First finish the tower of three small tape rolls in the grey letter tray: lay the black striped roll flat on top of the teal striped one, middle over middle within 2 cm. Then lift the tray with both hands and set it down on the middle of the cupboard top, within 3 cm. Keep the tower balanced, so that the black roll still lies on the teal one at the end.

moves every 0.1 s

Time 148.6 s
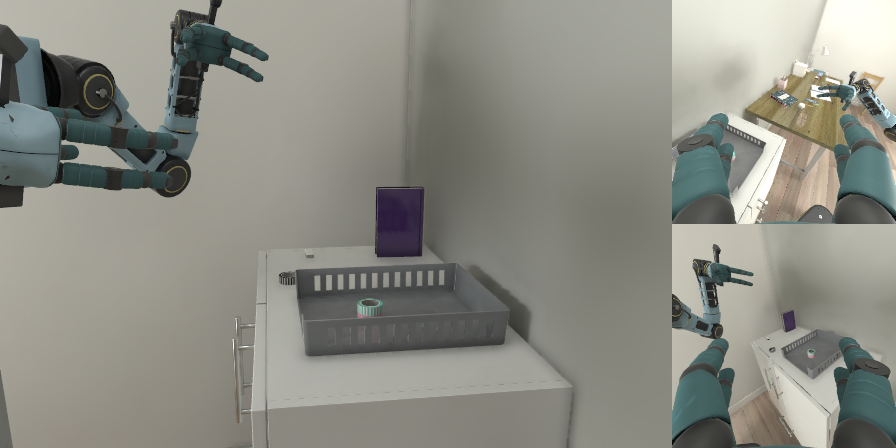C514 R446514384545512589587516454112t519434631i519566631m481566631r481434631e353542337 L454487485542530414414482452112t519566631i519434631m481434631r481566631e407542542

R499500500t500501500i500499500m500499500r500501500 L499499500t500499500i500501500m500501500r500499500
R500501501t500512500i500488500m500488500r500512500 L500502501501499500500t500488500i500512500m500512500r500488500
R501504503499501500500 L502506503501498501500
R504511507498503501500t500511500i500489500m500489500r500511500 L507514507503495503500t500489500i500511500m500511500r500489500
R507518512496505502500t500510499i500490499m500490499r500510499 L513522511505492506500t500489500i500511500m500511500r500489500
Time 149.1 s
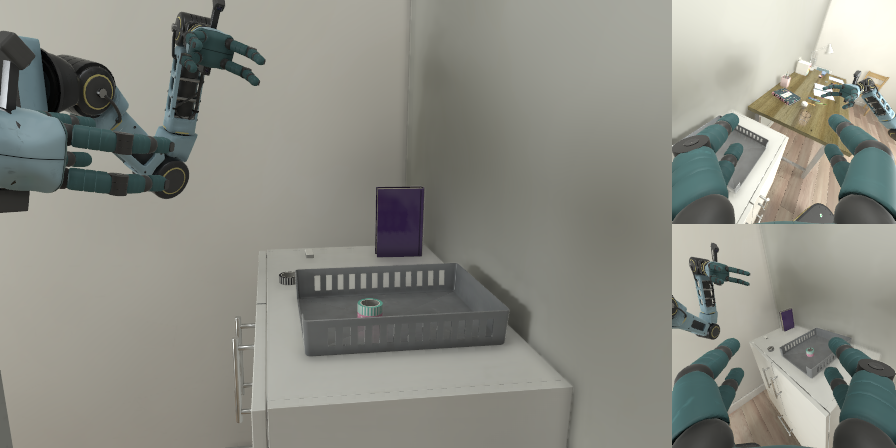C514 R447516386546513588586516452090t519447631i519554632m481554632r481446632e353542338 L455489486544532416416481449091t519553631i519446631m481446631r481554631e406543541

R511527518494508503500t500511500i500490500m500490500r500510500 L519532516508489508500t500489500i500511500m500511500r500489500
R515534523492510504500t500511500i500489500m500489500r500511500 L523542520510486510500t500489500i500511500m500511500r500489500
R517541527491511505500t500512500i500489500m500489500r500511500 L525548522511484512500t500496500i500510500m500510500r500490500
R519544529491511505500t500512500i500489500m500489500r500511500 L525552522512483513500t500496500i500504500m500504500r500496500
R519545529491511505500t500505500i500489500m500489500r500511500 L524554522513483513500t500497500i500504500m500504500r500496500
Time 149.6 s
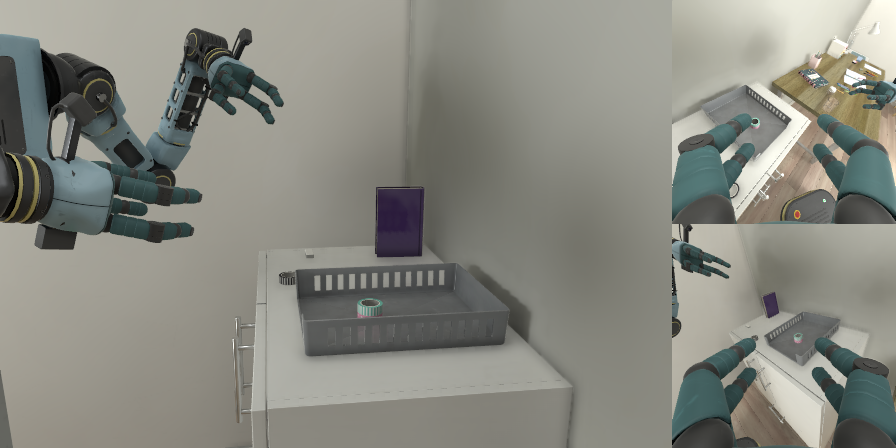C514 R454532396557526578578515439057t519465631i519538631m481538631r481462631e352545340 L466508495553550432432477430067t519542631i519458631m481458631r481542631e398545541

R520545529491511504500t500505500i500496500m500496500r500504500 L523555521513483512500t500496500i500505500m500505500r500495500
R520545529491512504500i500495500m500495500r500505500 L521556520513482512500t500489499i500517498m500517498r500483498
R520545530490512505500t500506499i500493499m500493499r500507499 L519557519513482512500t500496499i500506499m500506499r500494499
R519545530490512505500t500501500i500499500m500499500r500501500 L517559518513482513500t500502500i500497500m500497500r500503500
R520545530490512505500i500499500m500499500r500501500e516514527 L514560517512482513500
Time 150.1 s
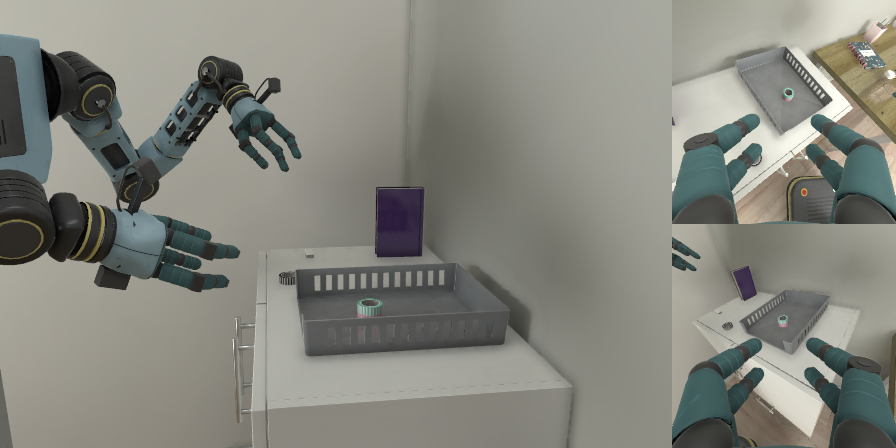C514 R464551408566539564566511426046t519469631i519531631m481531631r481469631e357548345 L475533503556571456455481413055t519537631i519465631m481465631r481535631e390545542

R520546529491512505500i500501500m500501500r500499500 L512561515512482512500
R520546530491512505500 L509562513513482512500t500501500
R520545530491512505500 L506562511513483512500i500499500m500499500r500501500
R520544529490512505500 L503563510513483512500
R518541527491511504500 L500559508511484511500
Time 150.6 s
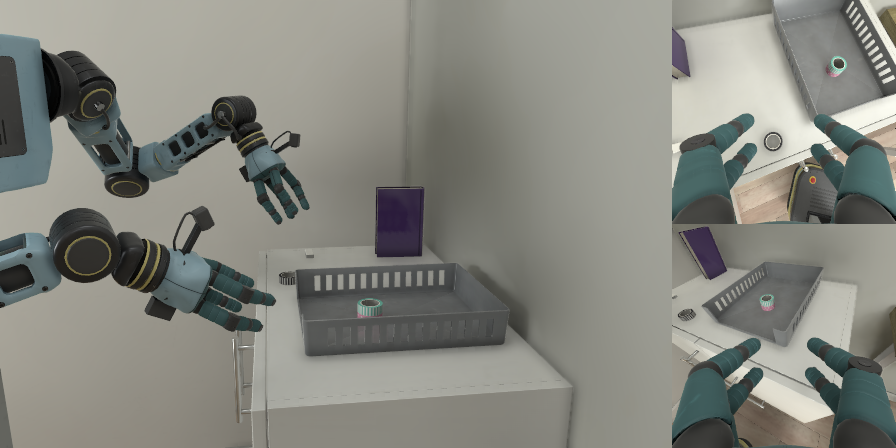C514 R472568418571550549554506416048t519468631i519532631m481532631r481468631e364554359 L479557509550584480478490403062t519539631i519461631m481461631r481539631e386542544

R515536523492510504500 L498553506510485510500
R511528518494508503500 L496541504508489508500
R508519512495506502500 L496529502506492506500
R504511507 L497517501
hold
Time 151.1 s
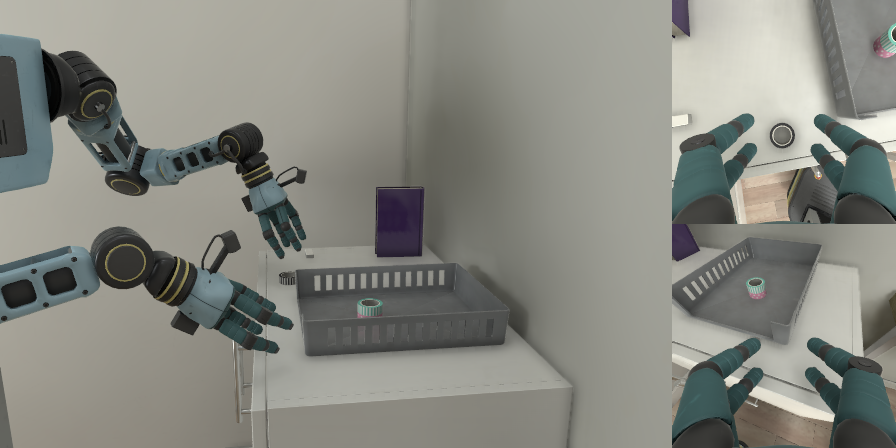C514 R477580426574557537544500410048t519468631i519532631m481532631r481468631e369556371 L478574511542591497495499400062t519539631i519461631m481461631r481539631e388541545

L499502500501499500500
hold
L499499499
L499499499500500500500
R499499500
hold
L498498499
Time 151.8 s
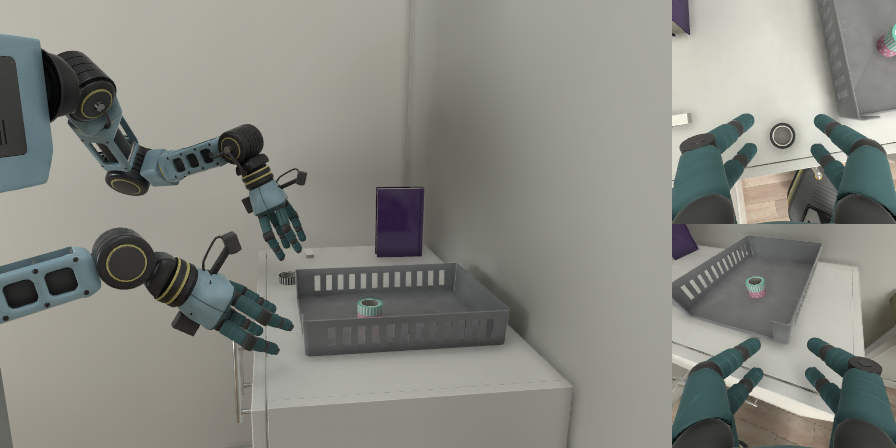C514 R478580426574557536544500410048t519468631i519532631m481532631r481468631e369556371 L478575511542591498495500400062t519539631i519461631m481461631r481539631e388541545

hold
R498499499
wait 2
R499499500
hold
L498500500
L499504500
L500510500
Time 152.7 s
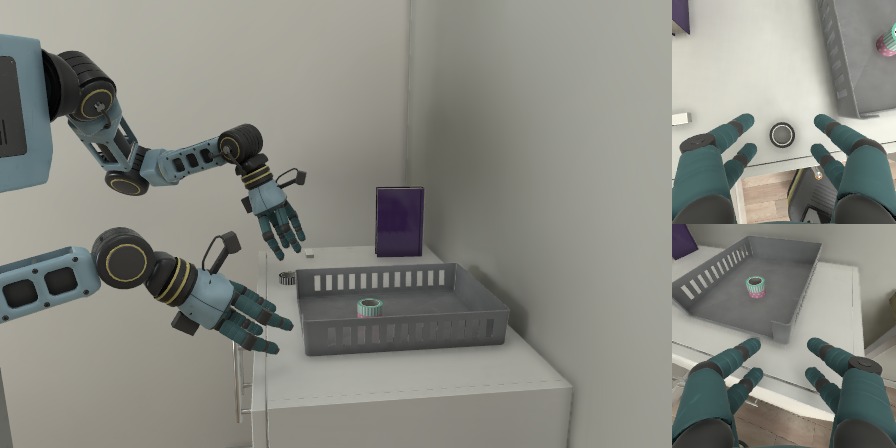C514 R477580426574557536544500410048t519468631i519532631m481532631r481468631e369556371 L478575511542591498495500400062t519539631i519461631m481461631r481539631e388542545

L503520500
L504527500500500500500
L504530500
L503527500t500495500i500505500m500505500r500495500
L502520500
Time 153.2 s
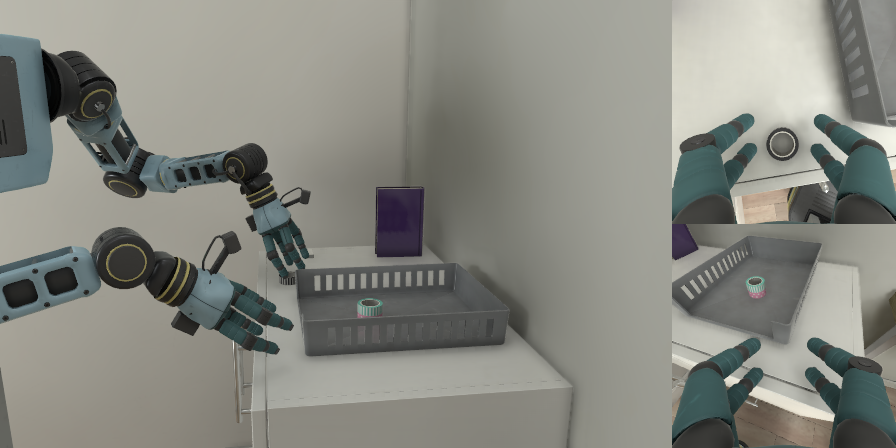C514 R477580426574557536544500410048t519468631i519532631m481532631r481468631e369556371 L480585511541591498495500400060t519538631i519462631m481462631r481538631e388543544

L501513500t500495500
L500507500i500505499m500505499r500495499
Lt500491499i500513498m500513498r500487498
Lt500496499i500505499m500505499r500495499
Lt500495500i500504500m500504500r500496500
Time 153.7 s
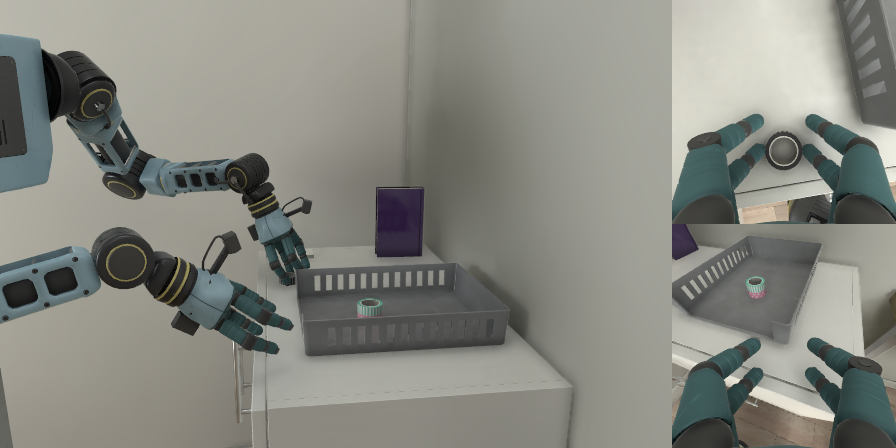C514 R477580426574557536544500410048t519468631i519532631m481532631r481468631e369556371 L480589511541591498495500400042t519530631i519471630m481471630r481529630e388543544

Lt500496501i500503501m500498501r500502501
Lt500495499i500508499m500508499r500492499
Lt500488496i500520494m500521494r500479494
Lt500480492i500530487m500533487r500467487
Lt500486495i500522491m500529489r500471489
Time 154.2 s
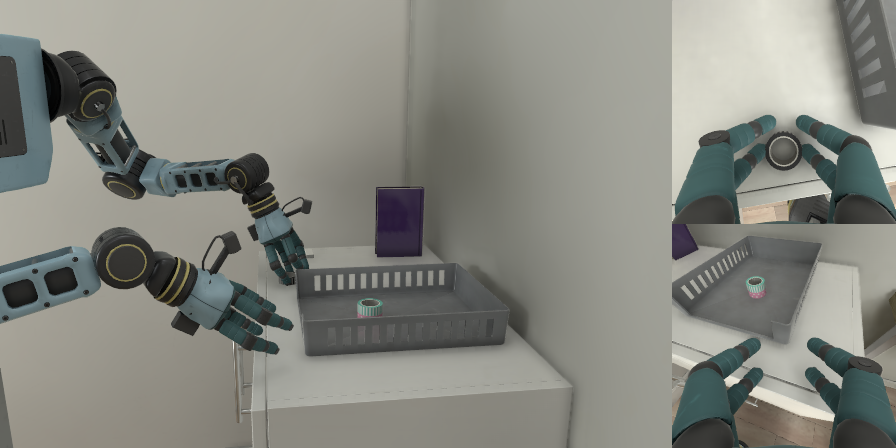C514 R477580426574557536544500410048t519468631i519532631m481532631r481468631e369556371 L480589511541591498495500400010t519516627i519489626m481474630r481526630e388543544

Lt500509504i500486505m500502501r500498501
Lt500514506
Lm500503501
Lm500505500r500496500
Lr500495500
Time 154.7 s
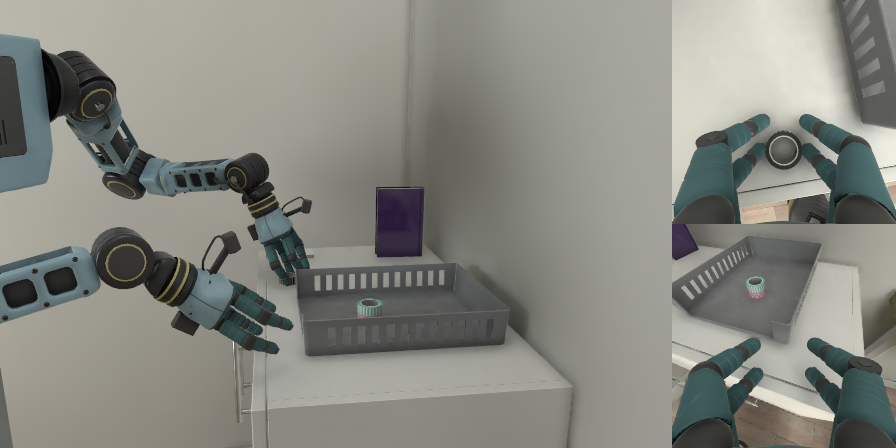C514 R477580426574557536544500410048t519468631i519532631m481532631r481468631e369556371 L480589511542591498495500400029t519523631i519478631m481472632r481528632e388543544

Lt500501500m500506499
Lr500494499
L499497500m500507499r500493499
L499492500r500493498
L500481499m500508498r500492498
L501468497
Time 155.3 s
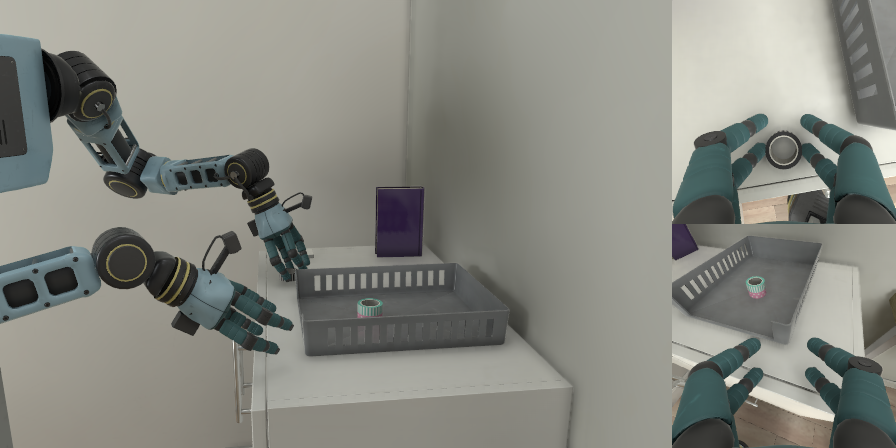C514 R477580426574557536544500410048t519468631i519532631m481532631r481468631e369556371 L481585511542591498495500400033t519525631i519476631m481473632r481527632e388543544

L505460492m500509498r500492498
L509457486r500491498
L517462477m500509498e539495500
L523469469m500510497r500490497
L530479460500499500500
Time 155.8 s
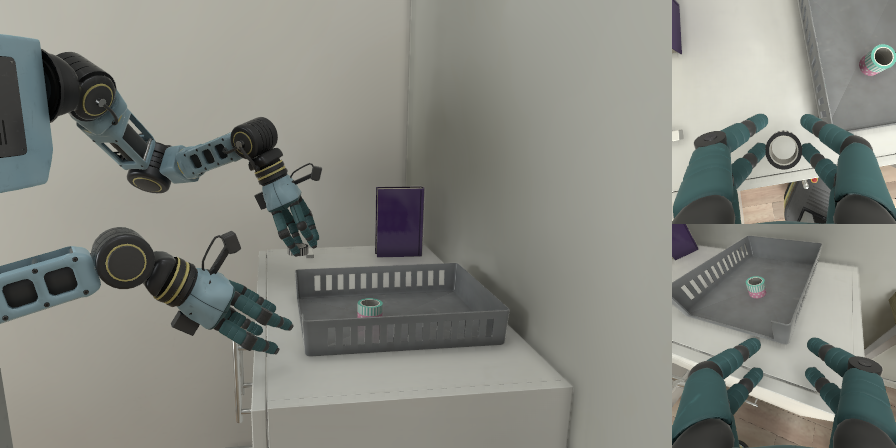C514 R477580426574557536544500410048t519468631i519532631m481532631r481468631e369556371 L487570503541591498495500400033t519525631i519476631m481473632r481527632e400540545

L535487454m500511497e560490486
L538494451r500489497e559493477
L539497449m500512497e555500467
L539498447499500500500r500488497e551505458
L540499446e546508450
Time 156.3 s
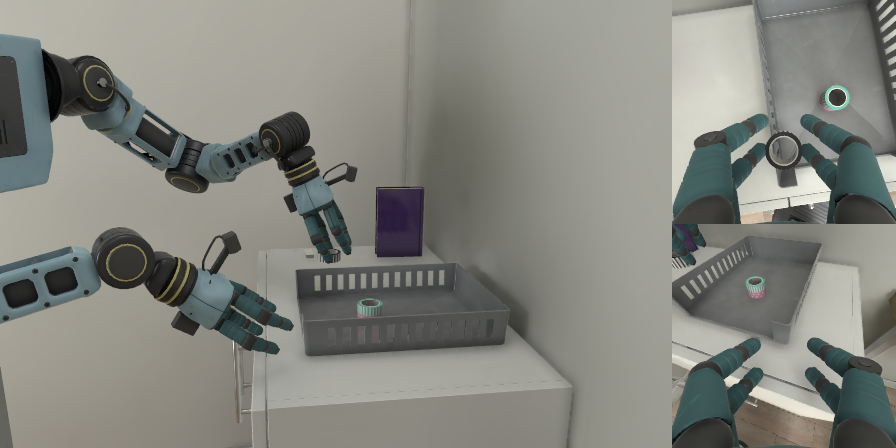C514 R477580426574557536544500410048t519468631i519532631m481532631r481468631e368556371 L501569485541591499497501400033t519525631i519476631m481473631r481527631e424538535

L539500446499500499500m500513497e541507446
L537502447r500487497e537500449
L532507453m500514496e530496458
L525512463r500486497
R498499500 L516516476
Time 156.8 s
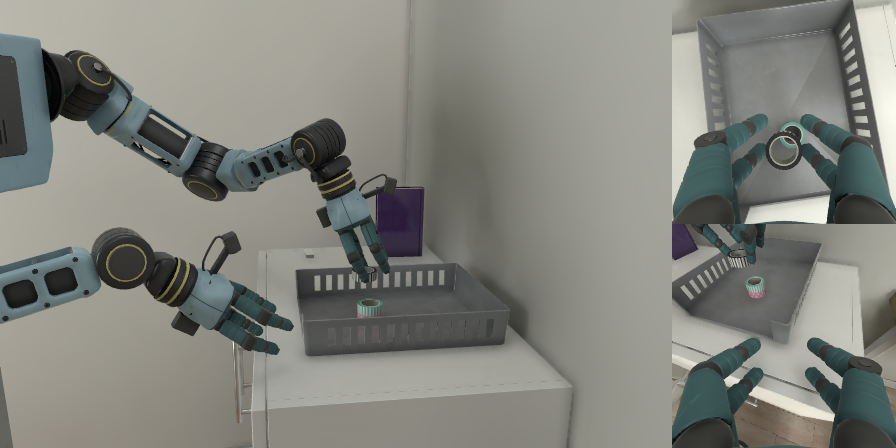C514 R477580426574557536544500410048t519468631i519532631m481532631r481468631e368556372 L517571464541591499497500400033t519525631i519476631m481474631r481527631e439539516

L507516487m500515496
L502513493r500485496
hold
L499503498m500515496r500484496
Lm500516496
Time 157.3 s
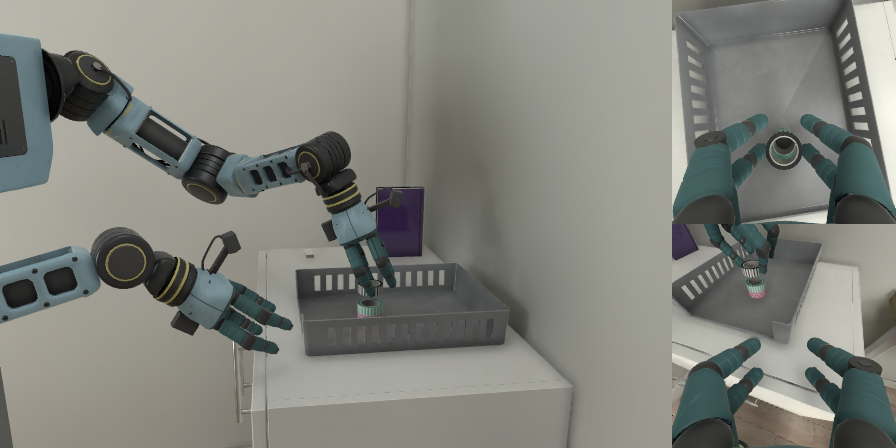C514 R477580426574557536544500410048t519468631i519532631m481532631r481468631e368556371 L519576462541591499497500400033t519525631i519476631m481474631r481527631e439539513

Lr500483496
hold
L498500500m500517496
L498504500500499500500r500483495
L498507500m500518495r500482495e501498501
L499510500e501497503
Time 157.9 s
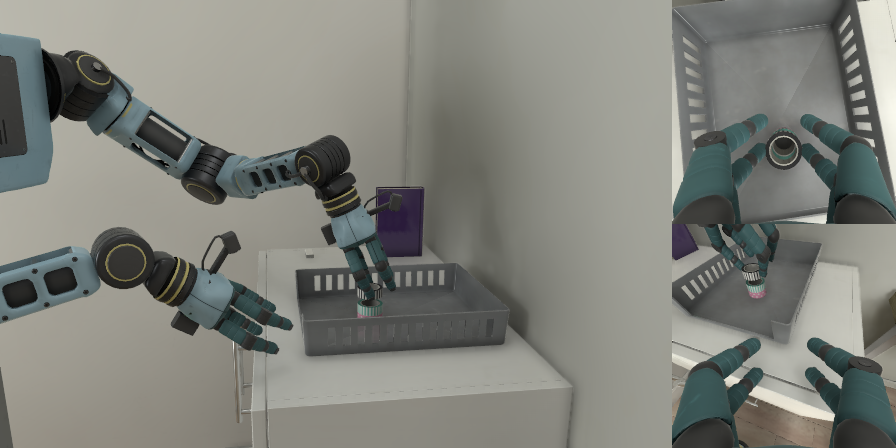C514 R477580426574557536544500410048t519468631i519532631m481532631r481468631e368556371 L519578462541591499498500400033t519525631i519476631m481474631r481526631e439540513

L499510500e502496503
L499508500m500519495r500481495
L499505500t500507500i500492500m500512496r500489496
Lt500511500i500489500m500507497r500494497
Lm500505497r500496497
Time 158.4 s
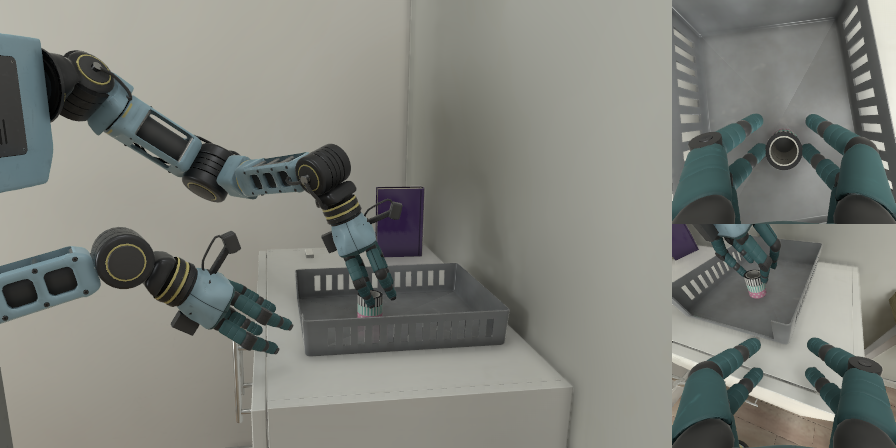C514 R477580426574557536544500410048t519468631i519532631m481532631r481468631e368556371 L519581462541591499498500400047t519532631i519469631m481473631r481527631e439539514

Lm500503498r500497498
Lm500502499r500498499
Lm500500499r500499499
Lm500499500r500501500
Lm500498500r500502500
Lm500497500r500503501
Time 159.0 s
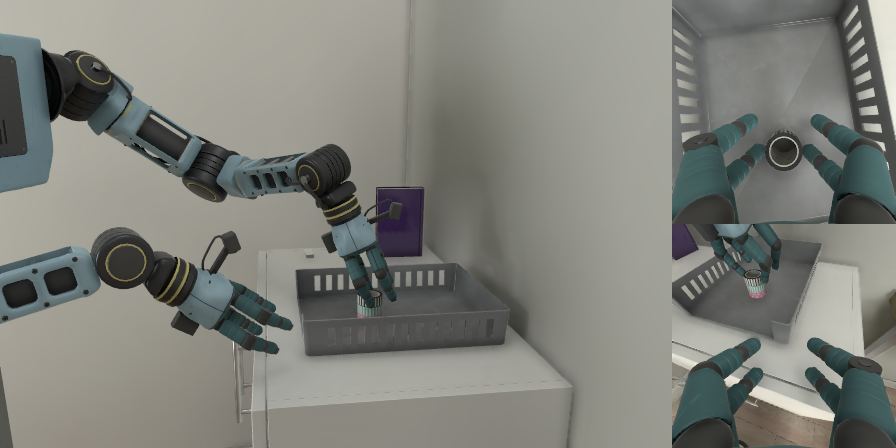C514 R477580426574557536544500410048t519468631i519532631m481532631r481468631e368556371 L519581462541591499498500400054t519535631i519465631m481471630r481529630e439539514

Lm500495501r500505501
Lm500494501r500505501
Lr500505501
hold
hold
L498493500t500504500i500496500m500495500r500504500
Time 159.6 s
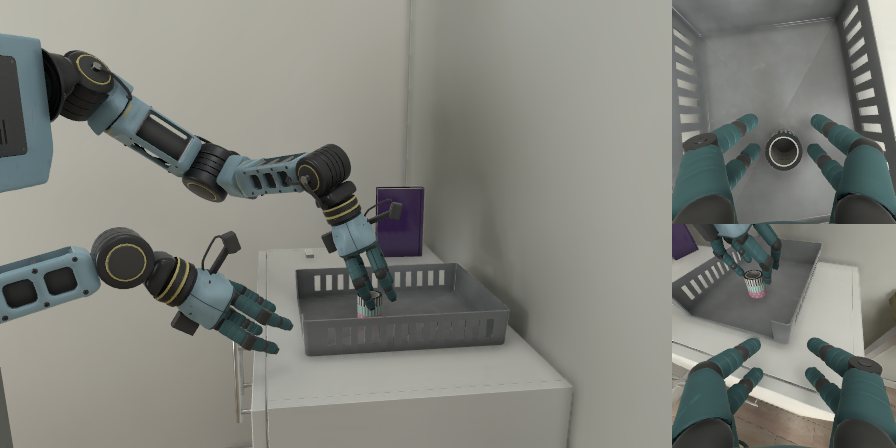C514 R477580426574557536544500410048t519468631i519532631m481532631r481468631e368556371 L519581462541591499498500400054t519535631i519465631m481465631r481535631e439539514

L499486500m500496500r500504500
L500476502t500503500
L503470505t500493500i500507500m500507500r500494500
L510472514500498499500t500488500i500512500m500512500r500488500
L518478523500497499500t500488500i500512500m500512500r500488500
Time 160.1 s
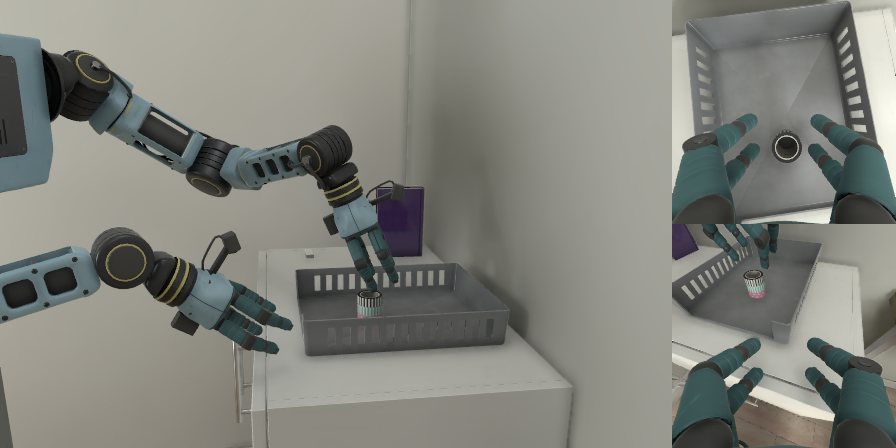C514 R477580426574557536544500410048t519468631i519532631m481532631r481468631e368556371 L519573463541591499498500400055t519535631i519465631m481465631r481536631e441536515

L527488535501496499500t500488500i500512500m500512500r500488500
L535494545501495498500t500497499i500505499m500504499r500495499
L540497551501494498500t500490497i500516496m500515496r500484496
L542498553500494497500t500497499i500504499m500504499r500496499e509489496
L539499550500494497500t500490498i500514496m500514496r500485496
